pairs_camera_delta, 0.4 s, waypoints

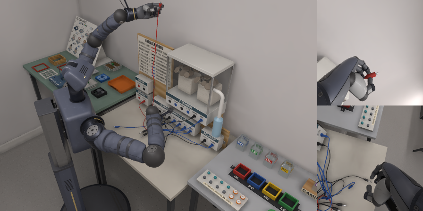R -6 174 1585, -14 24 96, 38 91 -18, 9, tips 18 30 106, 18 64 108, 7 43 74, -10 40 66, -22 39 60. L 18 -496 1394, 85 18 -50, -51 52 -68, 0, tips 17 -36 105, 19 -57 107, 6 -45 63, -10 -43 56, -22 -42 51. Base. Camera 2133, 1 -79 -61

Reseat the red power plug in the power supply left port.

R: position x=-1 y=-1 z=+0 rotation rx=-0.1 ry=+0.1 rz=-0.1 grip=+1 thumb thumb_x=+0 thumb_y=+1 thumb_z=+0 index index_x=+1 index_y=-1 index_z=+0 middle middle_x=+0 middle_y=+0 middle_z=+0 ring ring_x=+0 ring_y=+0 ring_z=+0 little little_x=+0 little_y=+1 little_z=-1 | L: position x=+0 y=+0 z=+0 rotation rx=-0.4 ry=-0.5 rz=-0.2 thumb thumb_x=+4 thumb_y=-24 thumb_z=-15 index index_x=+6 index_y=+24 index_z=-19 middle middle_x=+0 middle_y=+0 middle_z=+0 ring ring_x=+0 ring_y=+0 ring_z=+0 little little_x=+1 little_y=+0 little_z=+0 | base forward=+0 left=+0 turn_left=+0.0
